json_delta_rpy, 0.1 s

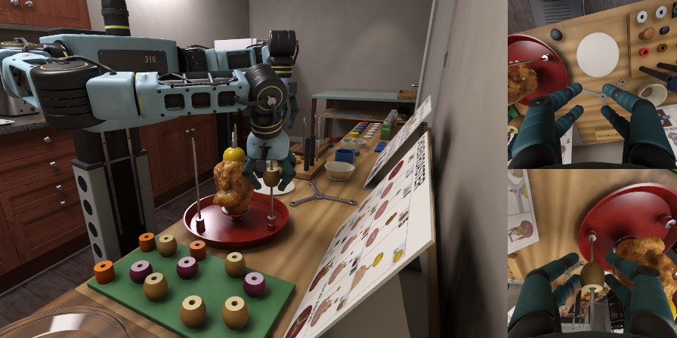R 515 36 950, -18 36 -92, -90 -44 0, 35, tips 18 -26 131, 19 25 131, -19 26 132, -19 -25 132. L 397 267 1021, 0 0 -100, 7 100 0, 27, tips 18 21 131, 19 -22 131, -19 -21 131, -19 21 131. Base. Camera 855 -477 1197, -57 75 -34, 80 60 -2

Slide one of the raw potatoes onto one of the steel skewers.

{"right": {"position": {"x": 0.2, "y": -0.2, "z": -19.6}}}
